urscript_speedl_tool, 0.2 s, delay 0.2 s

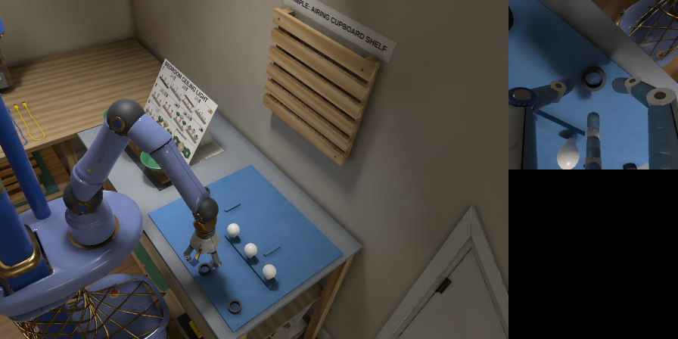R -65 1121 711, 0 100 0, -71 0 71, 55, tips 0 -35 146, 30 17 147, -31 18 147. Base. Camera 1200, 6 70 71, 100 -8 0

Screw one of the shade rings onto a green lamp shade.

speedl(in_tool([-0.001, 0.000, 0.096, 0.00, 0.00, 0.00]), a=5)
rq_move(157)
set_thumb([0.000, 0.000, 0.000])
set_index([0.000, 0.000, 0.000])
set_middle([0.000, 0.000, 0.000])
set_base([0.000, 0.000, 0.00])
